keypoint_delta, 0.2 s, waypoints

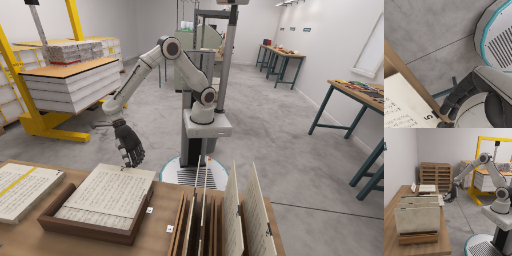R -264 576 609, 42 22 -88, 17 93 32, 13, tips 21 49 176, 30 84 178, 5 84 178, -18 85 173, -39 88 155. Camera 616, 3 51 86, 100 -5 0

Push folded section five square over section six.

R510485503478504492489509498t500500500i500500500m500500500r500500500l500500500
